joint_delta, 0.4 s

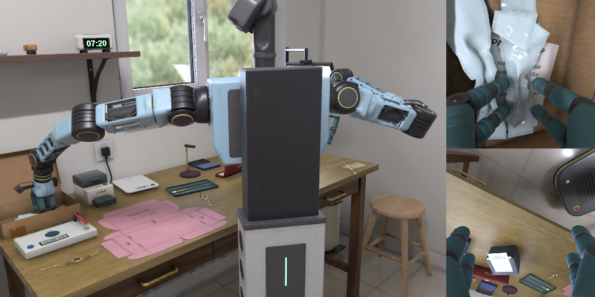R joints -7 70 23 134 -94 101 67, 362 -317 250, 17 14 -98, -87 49 -8, 112, tips 19 -66 131, 19 66 131, -19 66 131, -19 -66 131. L joints 47 82 -83 48 -65 41 -9, 370 743 38, 28 19 -94, 78 53 34, 25, tips 19 20 131, 19 -20 131, -19 -20 131, -19 21 131. Torso joints 689. Base. Camera -1059 274 584, 96 -13 -25, -14 -99 -3

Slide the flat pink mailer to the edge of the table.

R702554228484491413757500t500500500i500500500m500500500r500500500 L544607532639411556581500t500501500i500499500m500500500r500500500
